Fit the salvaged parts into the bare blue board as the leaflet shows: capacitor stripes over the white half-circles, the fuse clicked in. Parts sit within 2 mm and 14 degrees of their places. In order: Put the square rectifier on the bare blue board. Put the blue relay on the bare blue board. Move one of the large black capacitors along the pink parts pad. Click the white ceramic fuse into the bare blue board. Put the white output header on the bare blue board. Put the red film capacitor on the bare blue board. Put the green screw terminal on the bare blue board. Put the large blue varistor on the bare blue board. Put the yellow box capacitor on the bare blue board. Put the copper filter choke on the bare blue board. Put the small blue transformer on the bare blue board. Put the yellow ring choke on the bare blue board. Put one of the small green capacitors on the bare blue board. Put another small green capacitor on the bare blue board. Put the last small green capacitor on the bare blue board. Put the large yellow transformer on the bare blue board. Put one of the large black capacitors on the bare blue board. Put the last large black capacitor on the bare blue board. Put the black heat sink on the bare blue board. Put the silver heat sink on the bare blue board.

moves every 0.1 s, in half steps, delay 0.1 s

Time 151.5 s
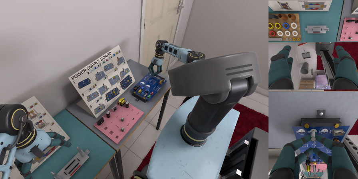C547 R540686466483595474580498440010t519487631i519514630m481506628r481494628e584621413 L433623291500600500561500579112t519566631i519434631m481434631r481566631e444594219

R501502496
R501504496
R500508497
R500510497
R500510497
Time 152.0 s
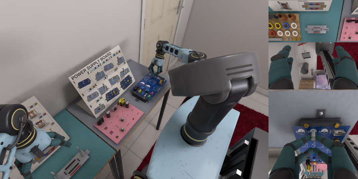C547 R541687465481595475580500440010t519487631i519514630m481506628r481494628e586621413 L433623291500600500561500579112t519566631i519434631m481434631r481566631e444594219

hold
R501504499
hold
hold
hold
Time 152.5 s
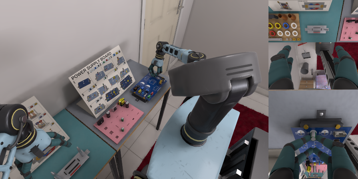C547 R541688466481595475580500440010t519487631i519514630m481506628r481494628e585621413 L433623291500600500561500579112t519566631i519434631m481434631r481566631e444594219

Rt500505498i500491497m500496498r500504498
Rt500501500i500501500m500501500r500501500
Rt500498500i500502500m500502500r500498500
Rt500497500i500503500m500503500r500497500
hold
Rm500501500
R499490496i500499500m500505501r500495501
